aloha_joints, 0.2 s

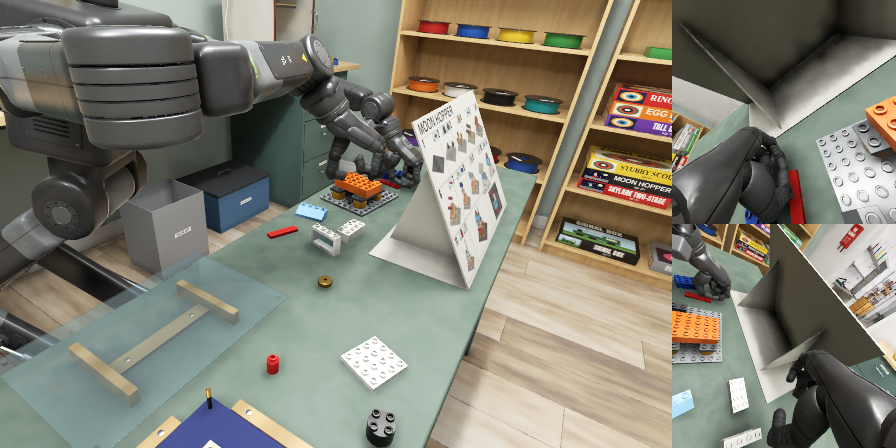R joints 107 42 -95 114 62 -71 67, 532 -101 897, 1 -1 -100, 98 20 0, 24, tips 17 19 106, 16 74 108, 6 43 74, -10 40 66, -22 39 59. L joints 86 38 -87 71 76 -45 11, 675 214 760, 0 0 -100, -90 43 0, 0, tips 18 -39 105, 20 -50 106, 6 -45 64, -10 -42 58, -22 -41 52. Torso joints 189. Base. Camera 492 -760 1173, 1 87 -49, 100 3 8
[1.507, 0.671, -1.525, 1.238, 1.318, -0.786, 0.187, 0.00, 0.018, -0.039, 0.105, 0.020, -0.050, 0.106, 0.006, -0.045, 0.064, -0.010, -0.042, 0.058, -0.022, -0.041, 0.052, 1.871, 0.725, -1.649, 1.989, 1.078, -1.243, 1.167, 0.25, 0.017, 0.019, 0.106, 0.016, 0.074, 0.108, 0.006, 0.043, 0.074, -0.010, 0.040, 0.066, -0.022, 0.039, 0.059, 0.189, 0.000, 0.000, 0.000]

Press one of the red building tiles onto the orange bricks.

[1.521, 0.675, -1.521, 1.251, 1.319, -0.805, 0.192, 0.00, 0.018, -0.043, 0.104, 0.020, -0.048, 0.105, 0.007, -0.045, 0.064, -0.010, -0.042, 0.059, -0.021, -0.042, 0.052, 1.872, 0.726, -1.648, 1.992, 1.079, -1.244, 1.167, 0.25, 0.016, 0.019, 0.107, 0.016, 0.075, 0.108, 0.006, 0.043, 0.073, -0.010, 0.041, 0.066, -0.021, 0.039, 0.058, 0.189, 0.000, 0.000, 0.000]
